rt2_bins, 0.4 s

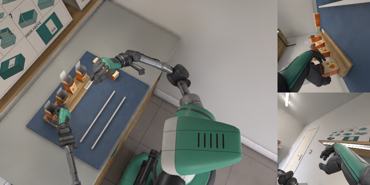R 533 -113 1250, 32 83 -45, 32 35 88, 14, tips 15 32 124, 24 61 125, 6 61 125, -10 40 66, -22 39 60. L 694 9 951, 85 -8 -52, 8 100 -2, 56, tips 15 -11 124, 24 -82 125, 6 -82 125, -10 -40 63, -22 -39 56. Base. Camera 273 420 2336, 6 -47 -88, -90 -41 16

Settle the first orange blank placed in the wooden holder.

0 128 128 128 128 128 128 217 128 128 128 128 128 128 128 128 128 128 128 128 128 128 128 89 121 154 129 132 128 105 128 128 128 127 128 128 128 128 128 128 128 129 128 128 129 128 128 128
